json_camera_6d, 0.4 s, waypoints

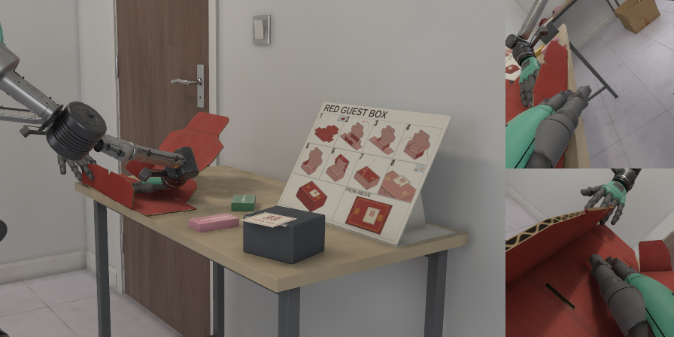R -274 119 1757, -19 90 40, -61 -43 67, 30, tips 55 104 74, 29 144 96, 3 154 101, -18 146 97, -40 123 85. L -526 49 1929, 10 99 7, -60 0 80, 31, tips 56 -104 75, 26 -143 97, -3 -155 99, -18 -143 100, -39 -123 85. Base. Camera 1146, 1 -98 -18
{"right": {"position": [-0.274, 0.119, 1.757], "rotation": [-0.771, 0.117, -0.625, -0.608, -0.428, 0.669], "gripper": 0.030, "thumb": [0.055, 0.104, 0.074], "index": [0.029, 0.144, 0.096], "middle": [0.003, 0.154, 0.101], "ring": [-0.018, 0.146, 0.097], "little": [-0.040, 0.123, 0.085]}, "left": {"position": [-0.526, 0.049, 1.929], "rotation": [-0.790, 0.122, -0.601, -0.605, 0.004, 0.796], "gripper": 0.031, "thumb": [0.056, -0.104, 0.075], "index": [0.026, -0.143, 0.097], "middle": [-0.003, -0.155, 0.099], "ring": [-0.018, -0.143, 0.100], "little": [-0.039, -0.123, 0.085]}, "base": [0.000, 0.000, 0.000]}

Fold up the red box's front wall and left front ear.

{"right": {"position": [-0.277, 0.135, 1.753], "rotation": [-0.750, 0.115, -0.651, -0.643, -0.356, 0.678], "gripper": 0.015, "thumb": [0.056, 0.104, 0.074], "index": [0.029, 0.137, 0.102], "middle": [0.014, 0.132, 0.119], "ring": [-0.018, 0.144, 0.100], "little": [-0.040, 0.122, 0.085]}, "left": {"position": [-0.599, 0.058, 1.916], "rotation": [-0.530, 0.156, -0.833, -0.822, 0.144, 0.550], "gripper": 0.029, "thumb": [0.056, -0.104, 0.074], "index": [0.026, -0.143, 0.097], "middle": [-0.008, -0.150, 0.105], "ring": [-0.017, -0.146, 0.094], "little": [-0.039, -0.122, 0.086]}, "base": [0.000, 0.000, 0.000]}
